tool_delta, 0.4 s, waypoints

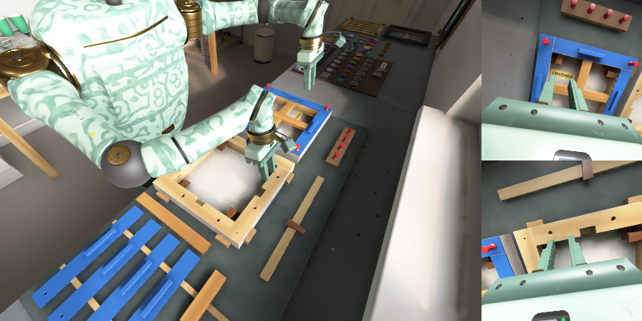R 83 486 376, 21 97 -14, -58 0 -82, 26. L 246 399 702, 18 98 -12, -57 0 -82, 26. Base. Camera 562, 1 76 65, 100 -1 0

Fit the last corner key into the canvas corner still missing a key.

R597571538499500500500 L500500500 B500500500
